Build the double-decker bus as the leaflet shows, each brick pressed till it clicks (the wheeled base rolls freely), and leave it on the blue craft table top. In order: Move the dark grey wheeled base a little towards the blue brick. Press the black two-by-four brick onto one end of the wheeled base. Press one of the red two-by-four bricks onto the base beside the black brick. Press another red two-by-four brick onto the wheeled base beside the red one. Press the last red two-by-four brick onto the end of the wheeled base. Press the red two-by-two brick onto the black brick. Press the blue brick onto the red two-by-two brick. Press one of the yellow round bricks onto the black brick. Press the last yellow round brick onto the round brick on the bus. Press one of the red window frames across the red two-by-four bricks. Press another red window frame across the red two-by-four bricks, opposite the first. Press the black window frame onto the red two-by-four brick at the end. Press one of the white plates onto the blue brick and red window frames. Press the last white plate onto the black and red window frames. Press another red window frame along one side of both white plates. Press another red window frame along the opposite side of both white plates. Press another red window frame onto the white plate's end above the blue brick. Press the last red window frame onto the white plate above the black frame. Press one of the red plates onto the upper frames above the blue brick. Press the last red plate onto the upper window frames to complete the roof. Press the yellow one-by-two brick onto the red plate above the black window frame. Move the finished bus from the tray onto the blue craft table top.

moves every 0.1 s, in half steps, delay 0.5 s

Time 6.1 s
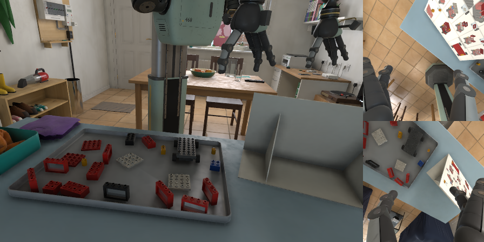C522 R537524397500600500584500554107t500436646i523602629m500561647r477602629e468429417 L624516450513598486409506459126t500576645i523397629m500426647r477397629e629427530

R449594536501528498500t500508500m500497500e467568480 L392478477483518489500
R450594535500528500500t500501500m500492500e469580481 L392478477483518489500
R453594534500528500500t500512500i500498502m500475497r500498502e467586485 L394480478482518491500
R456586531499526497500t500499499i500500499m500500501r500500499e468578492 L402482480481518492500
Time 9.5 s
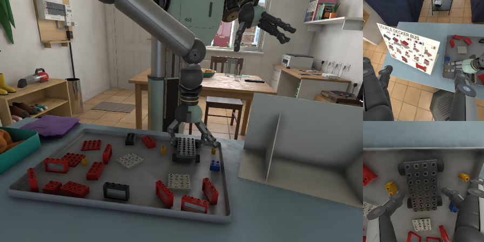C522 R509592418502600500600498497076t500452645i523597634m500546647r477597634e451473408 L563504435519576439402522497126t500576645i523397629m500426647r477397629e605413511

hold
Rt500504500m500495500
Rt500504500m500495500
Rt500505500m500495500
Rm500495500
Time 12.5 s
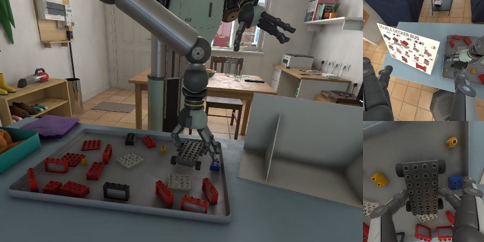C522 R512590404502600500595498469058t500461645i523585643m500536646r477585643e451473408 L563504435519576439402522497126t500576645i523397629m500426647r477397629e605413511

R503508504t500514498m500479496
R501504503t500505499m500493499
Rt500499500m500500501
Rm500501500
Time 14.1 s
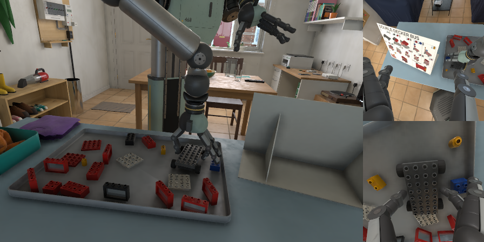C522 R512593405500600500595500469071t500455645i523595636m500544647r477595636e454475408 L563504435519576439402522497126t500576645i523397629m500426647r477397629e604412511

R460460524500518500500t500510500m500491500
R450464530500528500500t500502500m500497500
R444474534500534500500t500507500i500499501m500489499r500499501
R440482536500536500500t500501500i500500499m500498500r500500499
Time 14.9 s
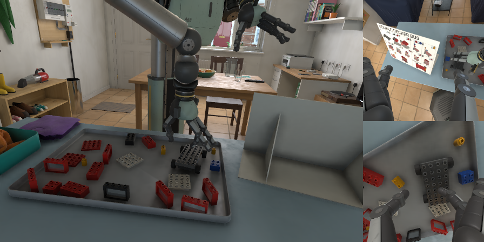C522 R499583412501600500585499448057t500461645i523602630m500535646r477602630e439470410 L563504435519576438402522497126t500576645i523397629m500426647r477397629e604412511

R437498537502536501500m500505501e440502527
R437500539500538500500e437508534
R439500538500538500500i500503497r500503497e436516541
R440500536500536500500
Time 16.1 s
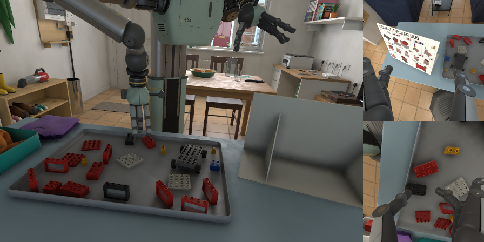C522 R460582435500600500519500402050t500466645i523600632m500533647r477600632e397473434 L563504435519576438402522497126t500576645i523397629m500426647r477397629e605412511

hold
R499498502
hold
hold
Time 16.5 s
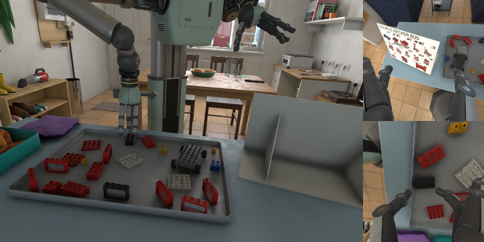C522 R456584437501600500510500400050t500466645i523600632m500533647r477600632e392473439 L563504435519576439402522497126t500576645i523397629m500426647r477397629e605413511

hold
R497508501
R494520499500502500500
R491528500
R493530501499502502500
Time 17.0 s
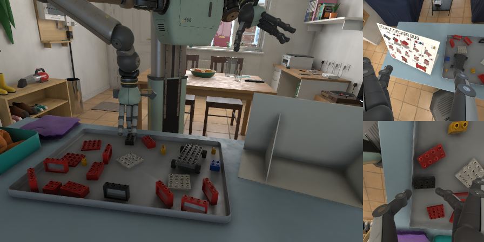C522 R456584437501600500510500400050t500466645i523600632m500533647r477600632e392473439 L563504435519576439402522497126t500576645i523397629m500426647r477397629e605412511

R497524501
R501518503
R501512503
R501506503
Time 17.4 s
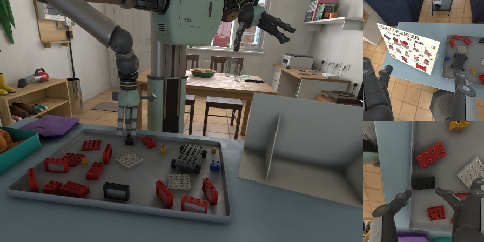C522 R454588436500600500509500400050t500466645i523600632m500533647r477600632e393473438 L563504435519576439402522497126t500576645i523397629m500426647r477397629e605412511

hold
hold
Rt500502500i500503498m500498500r500503498
Rt500505500m500495500
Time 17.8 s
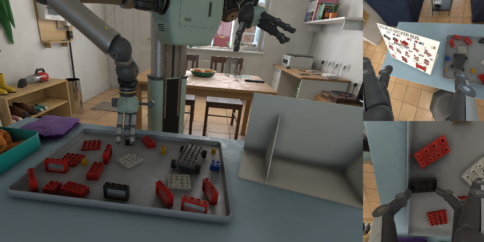C522 R454592436500600500508500400050t500466645i523600632m500533647r477600632e395475436 L563504435519576439402522497126t500576645i523397629m500426647r477397629e605412511

hold
Rt500505500m500495500
Rt500505500m500494500
Rt500505500
R501500503t500505500m500498500
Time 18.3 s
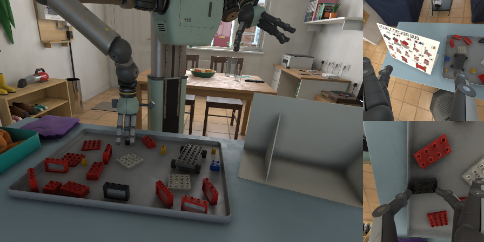C522 R454593436500600500508500400049t500466645i523601631m500533647r477601631e395475436 L563504435519576439402522497126t500576645i523397629m500426647r477397629e605412511

Rt500505500m500499499
Rt500502499m500494498
Rt500507498i500496503m500486496r500496503
Rt500511496i500494505m500479493r500494505
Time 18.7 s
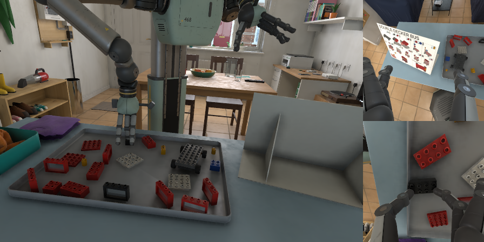C522 R454593436500600500508500400039t500471645i523602629m500528647r477602629e395475436 L563504435519576439402522497126t500576645i523397629m500426647r477397629e605412511

Rt500513496i500494505m500477493r500494505
R501498503i500494505r500494505
R504490500i500494505r500494505
R510482494i500493505r500493505
R522472484500492500500i500493504r500493504
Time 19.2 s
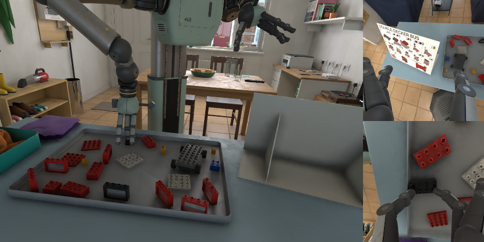C522 R454593436500600500508500400037t500473645i523600631m500528647r477600631e395475436 L563504435519576439402522497126t500576645i523397629m500426647r477397629e605412511

R535466476500484500500i500493504r500493504
R546466468500476500500i500493504r500493504
R552470462500468500500i500493504r500493504
R553474460500466500500i500493504r500493504
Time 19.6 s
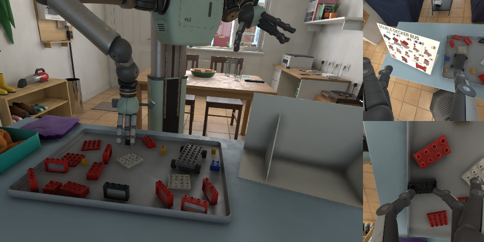C522 R455591436500600500508500400037t500473645i523594636m500528647r477594636e395474436 L563504435519576439402522497126t500576645i523397629m500426647r477397629e605412511

R555476459500466500500
R557480460500464500500
R555484459499464502500
R555484459500466500500
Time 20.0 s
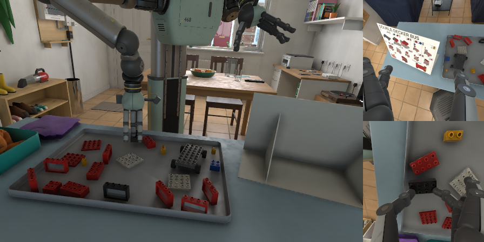C522 R463585429500600500522500402037t500473645i523585642m500528647r477585642e401474430 L563504435519576439402522497126t500576645i523397629m500426647r477397629e605412511

R555486459500468500500
R556486457498466499500
R555488459498466499500
R555488459500466500500e561492474
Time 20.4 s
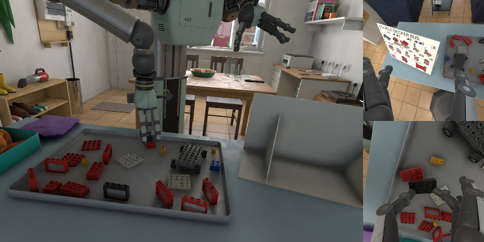C522 R475581420500600500547500412037t500473645i523580645m500528647r477580645e412473422 L563504435519576439402522497126t500576645i523397629m500426647r477397629e605412511

R558490458500464500500e566488474
R555494459500466500500
R555498459498466499500
R552502462498466499500
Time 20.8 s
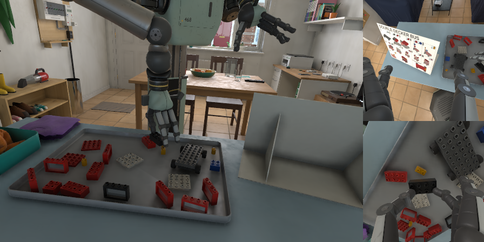C522 R487578410500600500568500427037t500473645i523579645m500528647r477579645e423472416 L563504435519576439402522497126t500576645i523397629m500426647r477397629e604412511

R547508466500468500500
R535512476500474500500
R521512486498480499500
R509508496
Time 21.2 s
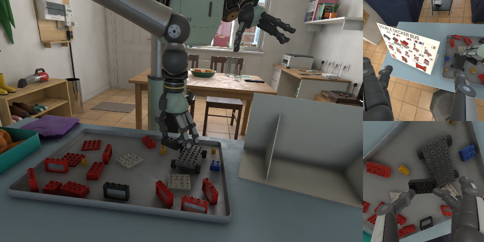C522 R499577401500600501585500447037t500473645i523579645m500528647r477579645e436471411 L563504435519576439402522497126t500576645i523397629m500426647r477397629e604412511

hold
R501500503
hold
hold
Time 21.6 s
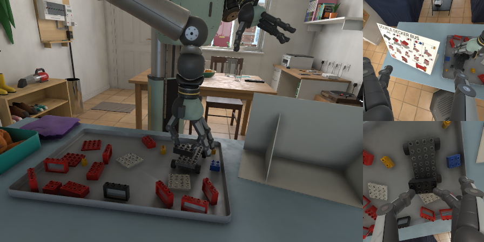C522 R508580394500600501594500467037t500473645i523579645m500528647r477579645e445472409 L563504435519576439402522497126t500576645i523397629m500426647r477397629e604412511

hold
R501504498502498501500
R500512496504498502500
R499512497
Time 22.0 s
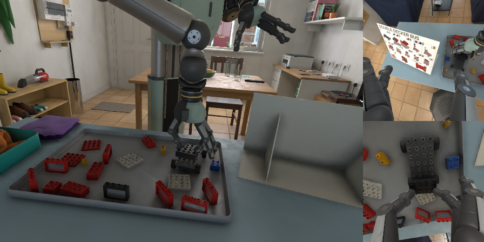C522 R509581393500600500595500469037t500473645i523579645m500528647r477579645e446472409 L563504435519576438402522497126t500576645i523397629m500426647r477397629e604412511

R500510500
R501504503
R501502503
R498500504
R495500504
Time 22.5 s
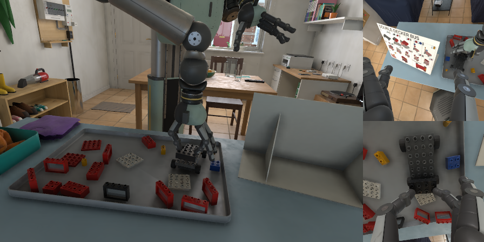C522 R508583392499600502595501470037t500473645i523579645m500528647r477579645e447473409 L563504435519576439402522497126t500576645i523397629m500426647r477397629e604412511

R498500504
R502500501
R504500500
R506500501
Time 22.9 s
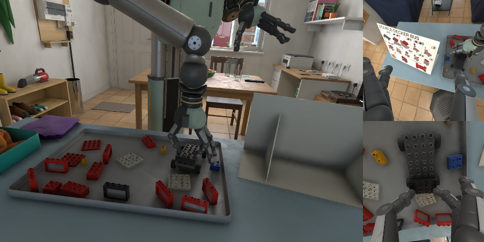C522 R509584392500600502595501470037t500473645i523579645m500528647r477579645e447474409 L563504435519576439402522497126t500576645i523397629m500426647r477397629e604412511

R503500504e513494498
Re507496499
R498500504
R496502503
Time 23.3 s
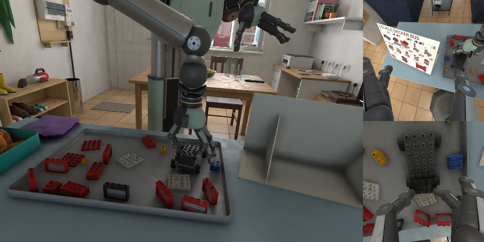C522 R508584392500600502595501470037t500473645i523579645m500528647r477579645e447474409 L563504435519576438402522497126t500576645i523397629m500426647r477397629e604412511

R498504504
R501506503
R501514503
R501520503
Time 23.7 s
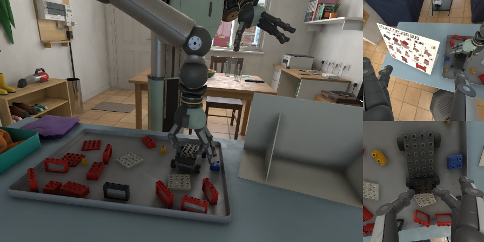C522 R509584392500600502595501470037t500472645i523579645m500527647r477579645e448473409 L563504435519576439402522497126t500576645i523397629m500426647r477397629e604412510

R501520503
R502514501t500510497i500499500m500488496r500499500
R501508503t500508499m500494499
R500504504t500495504i500524484m500510507r500524484
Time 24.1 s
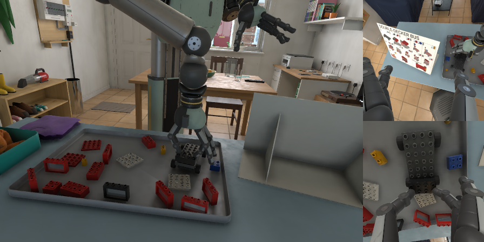C522 R509584392500600501595501470037t500472645i523579645m500527647r477579645e448474409 L563504436519576438402522497126t500576645i523397629m500426647r477397629e604412510

Rt500496504m500508507
Rt500498503m500505505
Rt500502501i500507494m500498501r500507494
Rt500504501m500495500
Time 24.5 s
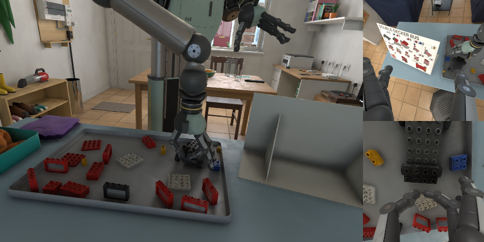C522 R509589392500600502595501470001t500486641i523579645m500505640r477579645e449476409 L563504435519577439402522497126t500576645i523397629m500426647r477397629e604412510

Rt500504500m500495500
Rt500504500m500495500
Rt500505500m500496500
R502494505500502500500t500498500m500505500
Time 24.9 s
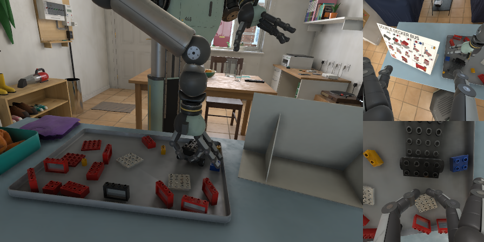C522 R509589392500600502595501470010t500484644i523602630m500512647r477602630e449476409 L563504435519576438402522497126t500576645i523397629m500426647r477397629e604412510

R503484511498506499500t500495500m500509500
R506472519498510499500
R509458530498510499500m500505500
R515454540498510499500
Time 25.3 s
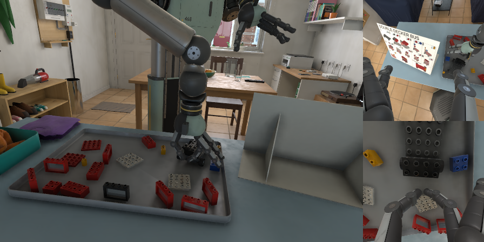C522 R509589392500600502595501470000t500489645i523603629m500506647r477603629e449476409 L563504435519576439402522497126t500576645i523397629m500426647r477397629e604412510

R518462548498512499500
R516476547498512499500
R513496536498508499500
R508508523500506500500
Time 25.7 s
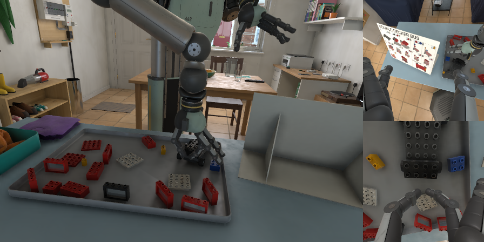C522 R510584396500600501593500464011t500485645i523603629m500514647r477603629e447474409 L563504435519576439402522497126t500576645i523397629m500426647r477397629e604412510

R502510513
hold
hold
hold
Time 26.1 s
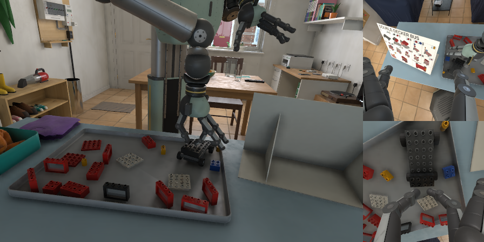C522 R513579404501600499590498457013t500484645i523603629m500514647r477603629e447473409 L563504435519576438402522497126t500576645i523397629m500426647r477397629e604412510

hold
R502506501498500499500
R502516501
R499516502
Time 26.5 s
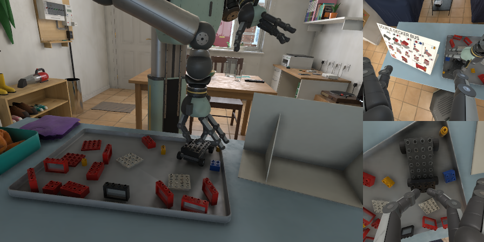C522 R513581406501600500590499456013t500484645i523603629m500514647r477603629e447474409 L563504435519576439402522497126t500576645i523397629m500426647r477397629e604412510

R499510502
R501508503
R500508504
R500510504
R501516503
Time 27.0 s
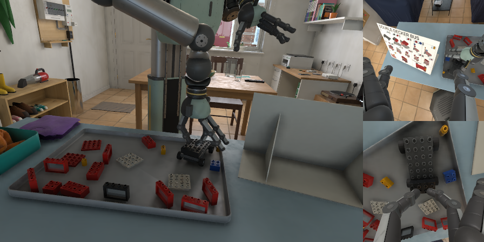C522 R514583405502600499590498456013t500484645i523603629m500514647r477603629e448476409 L563504435519576439402522497126t500576645i523397629m500426647r477397629e604412510

R502520501e512506499
R502526501t500498501
R500528500m500503502
R500532500t500500501i500499501m500499500r500499501
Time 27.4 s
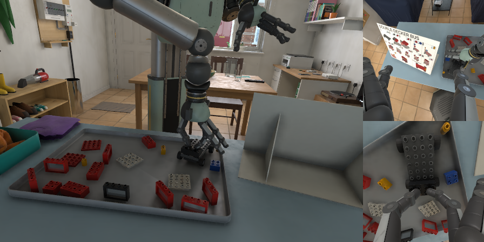C522 R513585406502600499590498456011t500485644i523603629m500514646r477603629e448477409 L563504435519576438402522497126t500576645i523397629m500426647r477397629e604412510

Rt500503500i500497502m500494498r500497502
R499530502i500496503r500496503
R499520502i500496504r500496504
R497510501499500497500t500504500i500494505m500494498r500494505
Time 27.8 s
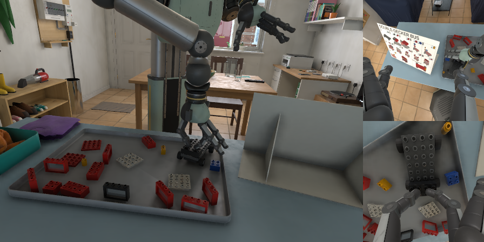C522 R513586406501600499590499456010t500485643i523603629m500513646r477603629e449477409 L563504436519576438402522497126t500576645i523397629m500426647r477397629e604412510

R497500501t500505500i500494505m500492498r500494505
R498492504i500494504m500491497r500494504
R498486504t500505499i500495503m500491497r500495503
R500482504t500506498i500495503m500490495r500495503
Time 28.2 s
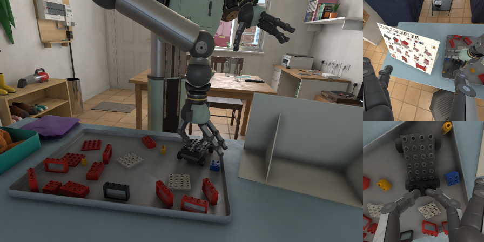C522 R514586406501600499590499455009t500485642i523599632m500511645r477599632e450477409 L563504436519576438402522497126t500576645i523397629m500426647r477397629e605412510

R500480504t500505499i500493504m500493497r500493504
R501484503t500502499i500493504m500496498r500493504
R502490501t500501500i500493504m500498499r500493504
Rt500500499i500498501m500500499r500498501
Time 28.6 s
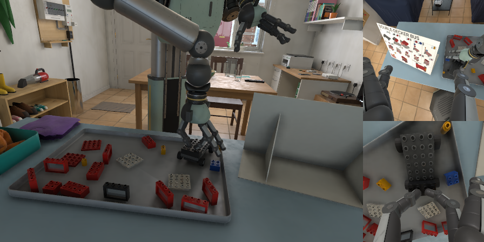C522 R514585405502600499590498456007t500486644i523593637m500510645r477593637e448476409 L563504435519577439402522497126t500576645i523397629m500426647r477397629e604412510

Rt500499500i500503498m500501500r500503498
Rt500498501i500516489m500505502r500516489
Ri500517489r500517489
Ri500514490r500514490
